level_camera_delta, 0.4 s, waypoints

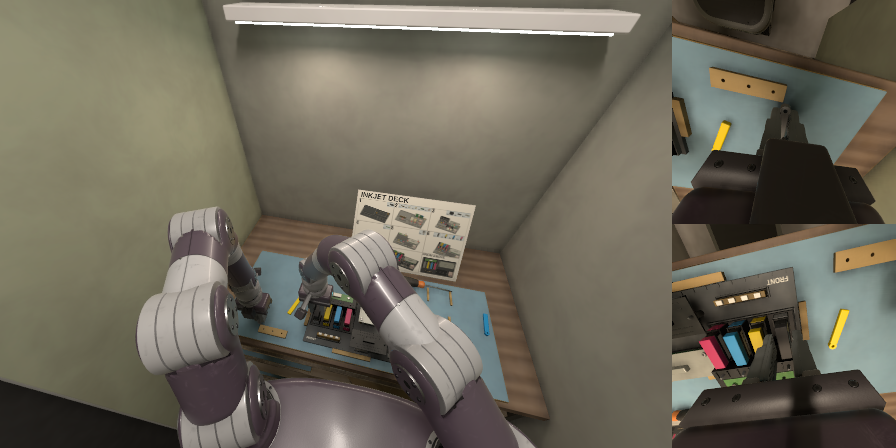R -57 759 377, 0 100 0, -97 0 22, 25. L -250 799 370, 1 100 0, -98 1 17, 13. Base. Camera 836, 0 70 71, 100 0 0

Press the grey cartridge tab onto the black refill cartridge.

R541471492500497500496 L516462503500531500487 B500500500
